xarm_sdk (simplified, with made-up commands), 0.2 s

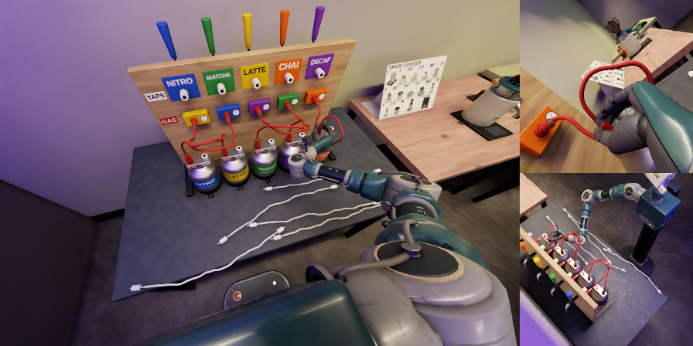R 593 -427 221, 94 -33 -4, -33 -94 7, 10, tips 18 35 124, 24 59 126, 7 61 126, -10 42 56, -21 41 51. Base. Head -16 56. Camera 120 -24 719, 54 -15 -83, -28 -96 0
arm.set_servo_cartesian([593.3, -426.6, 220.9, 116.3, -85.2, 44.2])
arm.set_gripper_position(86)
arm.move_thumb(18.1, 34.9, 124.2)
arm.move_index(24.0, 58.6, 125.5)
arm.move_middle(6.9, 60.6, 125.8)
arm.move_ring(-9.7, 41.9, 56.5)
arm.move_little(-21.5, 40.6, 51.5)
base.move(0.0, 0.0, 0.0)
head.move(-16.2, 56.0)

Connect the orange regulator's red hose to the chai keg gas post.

arm.set_servo_cartesian([593.6, -423.5, 208.7, 121.0, -85.0, 39.7])
arm.set_gripper_position(0)
arm.move_thumb(20.6, 73.5, 103.7)
arm.move_index(20.2, 37.6, 116.6)
arm.move_middle(4.9, 39.6, 114.9)
arm.move_ring(-10.3, 42.7, 56.0)
arm.move_little(-21.3, 41.0, 51.7)
